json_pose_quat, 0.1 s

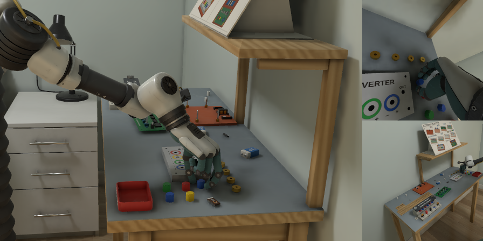R 272 -701 18, 0 0 -100, 27 -96 0, 23, tips 15 28 124, 24 65 125, 6 66 125, -10 40 66, -21 39 59. Base. Camera -513 -1289 474, 73 61 -31, 65 -76 4
{"arm": {"position": [0.272, -0.701, 0.018], "rotation": [0.000, 0.991, 0.134, 0.001], "gripper": 0.023, "thumb": [0.015, 0.028, 0.124], "index": [0.024, 0.065, 0.125], "middle": [0.006, 0.066, 0.125], "ring": [-0.010, 0.040, 0.066], "little": [-0.021, 0.039, 0.059]}, "base": [0.000, 0.000, 0.000]}

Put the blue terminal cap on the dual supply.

{"arm": {"gripper": 0.014, "thumb": [0.015, 0.033, 0.124], "index": [0.024, 0.061, 0.125], "middle": [0.006, 0.062, 0.125], "little": [-0.021, 0.039, 0.058]}}
